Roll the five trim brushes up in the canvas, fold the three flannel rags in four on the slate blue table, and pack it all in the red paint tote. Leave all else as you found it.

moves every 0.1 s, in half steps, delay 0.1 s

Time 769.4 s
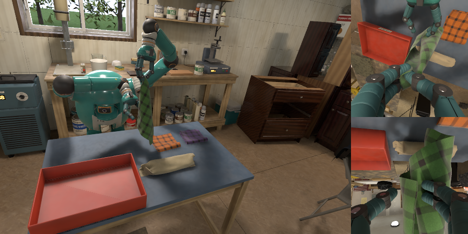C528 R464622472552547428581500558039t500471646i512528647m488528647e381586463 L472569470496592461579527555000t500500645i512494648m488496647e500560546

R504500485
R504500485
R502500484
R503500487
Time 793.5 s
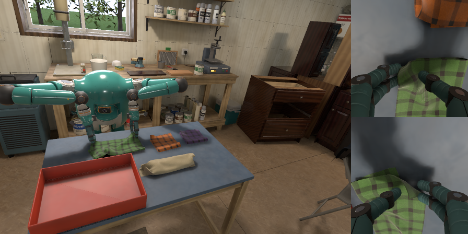C528 R403664472522597486458522588027t500477646i512521647m488521647e321600453 L457665498510597480542478412028t500524646i512478646m488479647e518595538

R496486512508500503500t500496500i500504500m500504500 L494484511508500503500t500503500i500496500m500496500
R494476511509500505500t500498500 L495476509508500503500i500498500
R497464508508500503500 L498464506508500503500
R499456504506500502500 L499456504
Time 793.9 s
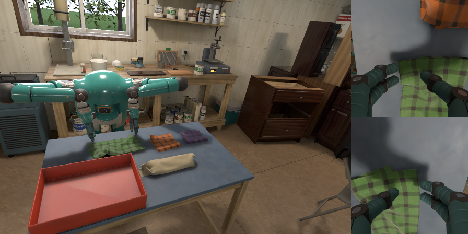C528 R401659474519598492458515589035t500473646i512526647m488526647e320598454 L456659501507599487543485411036t500527646i512474646m488474647e518593540

R499450502 L500452503502500501500e496472515
R499450502 L499450502
R499456502 L500454500
R500464500 L500464500
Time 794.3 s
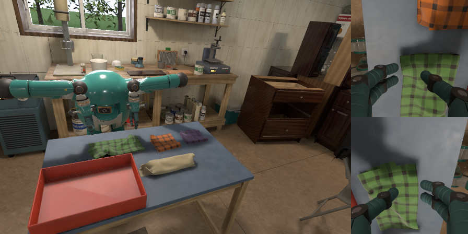C528 R401650475519598494457514589036t500473646i512526647m488526647e320594455 L456650501506599487543486411036t500527646i512474646m488474647e518588542

R501480498 L500480500
hold
R500500500 L501500498
hold
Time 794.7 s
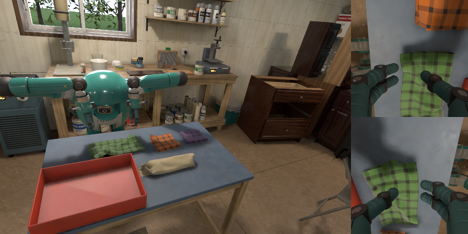C528 R401646474519598494457514589036t500473646i512526647m488526647e320592455 L456646501506599487543486411036t500527646i512474646m488474647e517586543

hold
hold
R514500501500500503500 L510496503501500506500t500501500
R530500501501500506500e541492489 L521490506499502512500t500502500i500498500m500499500
R548500500504500508500e564490487 L534486509497502520500
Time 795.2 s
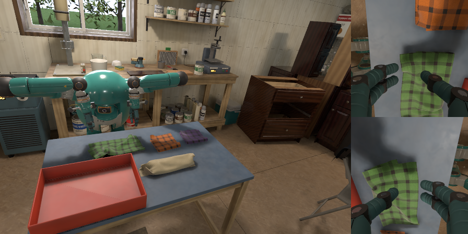C528 R402646474518598494457513589036t500473646i512526647m488526647e321592455 L456646501505599487543487411036t500527646i512474646m488474647e518587545

R560500499504500511500 L541482512497502526500t500502500i500498500m500498500
R565500498504500511500 L544482512499502527500m500498500
R565500498504500511500 L544484512496502528500t500502500i500498500m500497500
R564500497503500510500 L542486508496502528500m500498500
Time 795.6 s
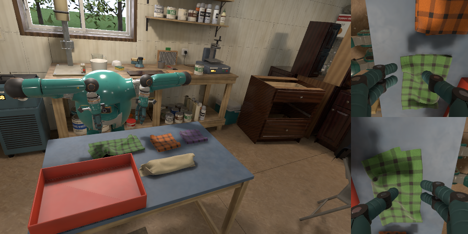C528 R416646474510600497456507590036t500473646i512526647m488526647e342591452 L465642504485598485543493410041t500530646i512472646m488472647e527592567

R564500497503502510500 L542486508496502528500t500502500i500498500m500498500
R562500496504502511500e577492510 L541490507497502526500
R563500494503500510500e574494513 L539492505497500526500t500502500i500498500m500498500
R565502492502500504500 L538494504494500523500
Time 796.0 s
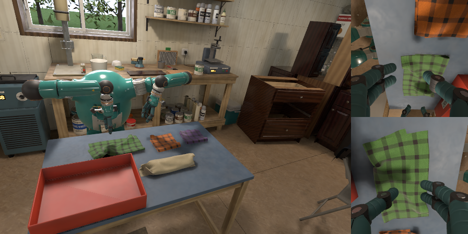C528 R428646474502600500457501590036t500473646i512526647m488526647e355590453 L472639505467593482543498410044t500531646i512470646m488470647e528595579

R566504491503500502500 L536494503491500521500t500502500i500498500m500498500
R568506488 L534496502491500518500
R570508486503500500500 L536496500491500518500t500502500i500498500m500498500
R570512486503500500500 L536498500491500518500
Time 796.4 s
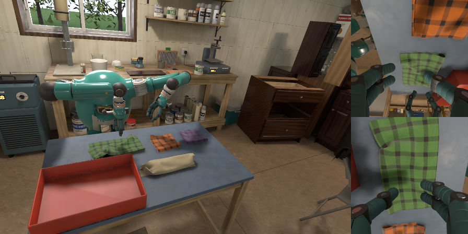C528 R442647472499600502457498590036t500473646i512526647m488526647e370592456 L480638506453585477543500410048t500533646i512468646m488468647e527596590

R568516485 L534498499492500519500t500502500i500498500m500498500
R564518487502500501500e562512528 L534498496492500519500i500498500
R558520487e558510530 L532500495492500519500t500502500i500498500m500498500
R553520491503500500500 L531500494491500518500i500498500
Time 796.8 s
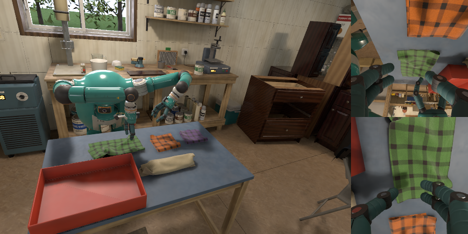C528 R457650469498600504457495590036t500473646i512526647m488526647e384596461 L487637505441576472543500410051t500535646i512467646m488467647e526597595

R546524493 L531500494491500518500t500502500i500497500m500497500
R539534495 L531500489491500518500i500498500m500498500
R531542499500500500500 L528502487493500515500t500502500i500498500m500498500
R520542501 L521502489496500512500
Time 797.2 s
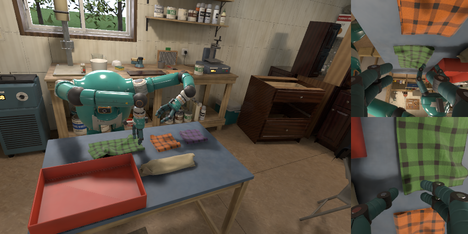C528 R467656468497600506457494590036t500473646i512526647m488526647e394600467 L494636503431565467543500410056t500537646i512464646m488464647e526598596

R513534500 L515502491497500508500
R506518499 L508502493
L502500497499500502500
R500500500
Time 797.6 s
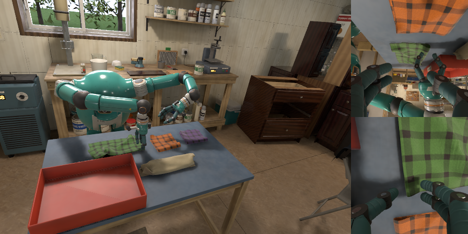C528 R470663468497600506457494590036t500473646i512526647m488526647e398605469 L497637501428559465543500410057t500538646i512463646m488463647e527598594

hold
R499502502t500498500i500502500m500502500
R491504505500496500500
R484508510500492500500t500499500
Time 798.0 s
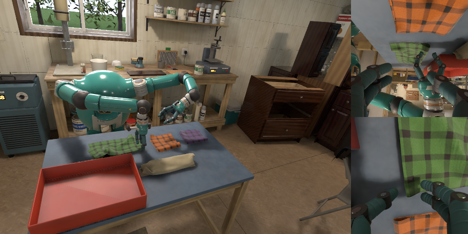C528 R470663468497600506457494590037t500472646i512527647m488527647e397605469 L497636501427559465543500410058t500538646i512463646m488463647e527598594

R487512507
R495516503
R500518500
R502518501
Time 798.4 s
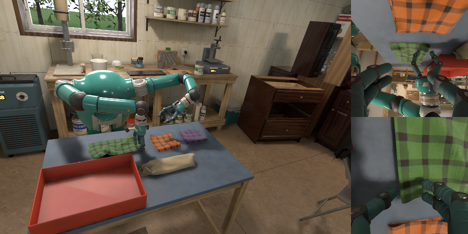C528 R468666469497600505454494588039t500471646i512528647m488528647e395607466 L497636501427559465543500410058t500538646i512463646m488463647e527598594

R500518500
R500514500
R500510500e502496501
R500508500e502496501
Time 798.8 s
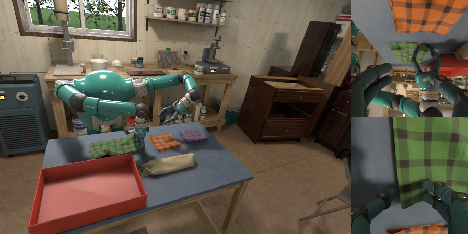C528 R468669469497600506454494588039t500471646i512528647m488528647e395608466 L497636501427559465543500410058t500538646i512463646m488463647e527598594

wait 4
R500502500
R500504500
hold
hold
R501504498t500503499i500497499m500497499
R501504498502500501500t500507498i500494498m500494498
